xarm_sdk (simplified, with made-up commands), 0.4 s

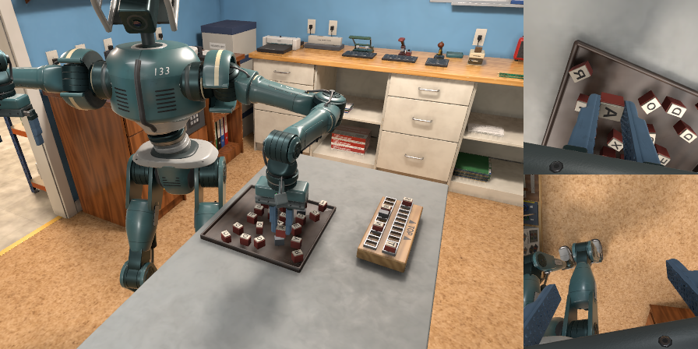R 270 -310 1076, 0 0 -100, 0 -100 0, 110. L 430 409 947, -1 1 -100, -21 -98 -1, 23. Base. Camera 1123 431 1488, -86 -8 -50, -9 100 -1
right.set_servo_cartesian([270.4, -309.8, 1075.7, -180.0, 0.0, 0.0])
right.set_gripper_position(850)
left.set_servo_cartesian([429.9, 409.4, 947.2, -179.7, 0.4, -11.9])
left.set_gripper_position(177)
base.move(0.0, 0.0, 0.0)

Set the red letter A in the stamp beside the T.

right.set_servo_cartesian([270.6, -309.6, 1075.7, -180.0, 0.0, 0.0])
left.set_servo_cartesian([427.6, 457.6, 956.9, -179.4, 0.4, 18.7])
left.set_gripper_position(108)
base.move(-0.2, 0.1, 0.0)
